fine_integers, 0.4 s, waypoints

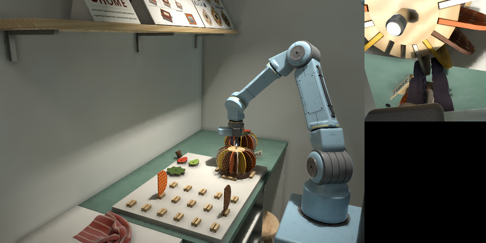R 445 -186 113, -1 2 -100, 92 39 0, 8. Base. Camera 47 1084 581, 45 -86 -26, -89 -46 0
44504,-18640,11341,-17186,-26082,-177,800,0,0,0

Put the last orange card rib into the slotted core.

44501,-18086,15868,-17244,-26063,-175,900,-1,16,1
